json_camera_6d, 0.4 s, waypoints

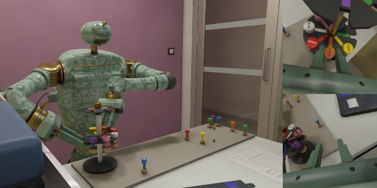R -192 142 722, 78 54 33, 28 17 -94, 36. L -149 131 980, -17 82 -55, -97 -3 25, 26. Base. Camera 458, -1 -98 -18
{"right": {"position": [-0.192, 0.142, 0.722], "rotation": [0.566, -0.824, 0.018, 0.280, 0.172, -0.944], "gripper": 0.036}, "left": {"position": [-0.149, 0.131, 0.980], "rotation": [-0.185, -0.578, -0.795, -0.968, -0.031, 0.248], "gripper": 0.026}, "base": [0.000, 0.000, 0.000]}

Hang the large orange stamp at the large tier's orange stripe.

{"right": {"position": [-0.192, 0.143, 0.722], "rotation": [0.566, -0.824, 0.018, 0.280, 0.172, -0.944], "gripper": 0.036}, "left": {"position": [-0.123, 0.133, 0.967], "rotation": [-0.261, -0.580, -0.772, -0.933, -0.053, 0.355], "gripper": 0.025}, "base": [0.000, 0.000, 0.000]}
